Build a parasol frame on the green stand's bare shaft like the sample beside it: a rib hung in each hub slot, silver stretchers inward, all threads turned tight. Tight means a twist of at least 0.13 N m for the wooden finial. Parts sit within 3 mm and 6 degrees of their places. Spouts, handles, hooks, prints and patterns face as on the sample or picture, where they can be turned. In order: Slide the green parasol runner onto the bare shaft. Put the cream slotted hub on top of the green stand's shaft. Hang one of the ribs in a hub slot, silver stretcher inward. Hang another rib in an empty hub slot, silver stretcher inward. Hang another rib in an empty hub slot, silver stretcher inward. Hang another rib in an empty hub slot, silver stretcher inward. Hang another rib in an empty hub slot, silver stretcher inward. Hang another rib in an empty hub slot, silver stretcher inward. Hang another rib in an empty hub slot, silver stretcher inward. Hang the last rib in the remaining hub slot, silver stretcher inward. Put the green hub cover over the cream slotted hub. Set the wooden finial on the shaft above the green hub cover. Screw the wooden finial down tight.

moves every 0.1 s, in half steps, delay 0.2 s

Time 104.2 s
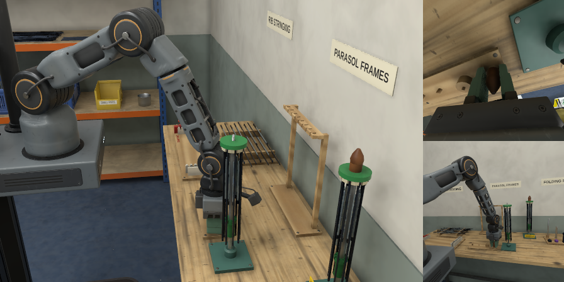C524 R504660471501600500491500400022e460539484

R496426512
R498410511
R497402507
R498398501
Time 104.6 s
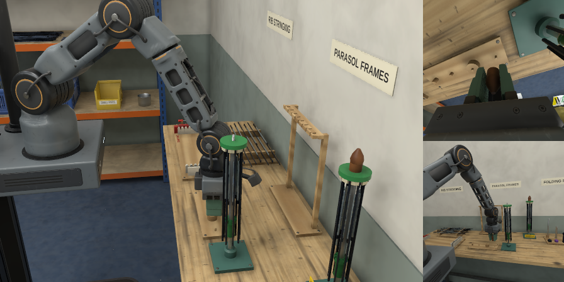C524 R504645473502600500491500400022e454530486

R499398498
R499398498
R500400500
R502400499498502501500
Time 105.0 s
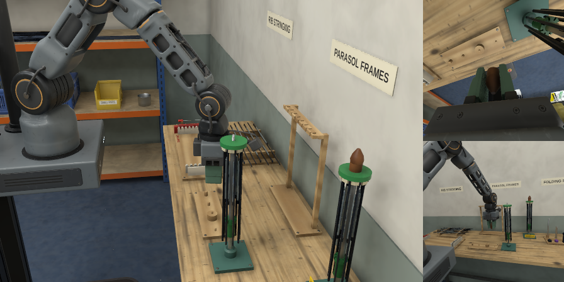C524 R503622474502600500491501400022e443517490

R502398499
R500398500
R500402496
R501410480
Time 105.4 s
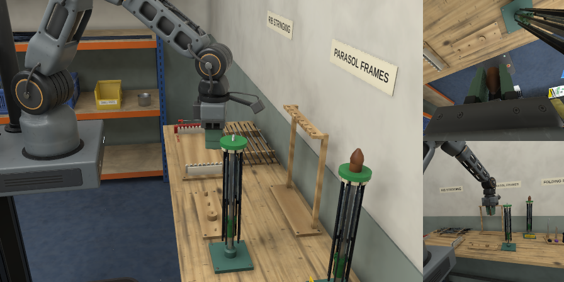C524 R503599474502600500491500400022e432509493

R503424457
R506454432
R507482415
R504498421
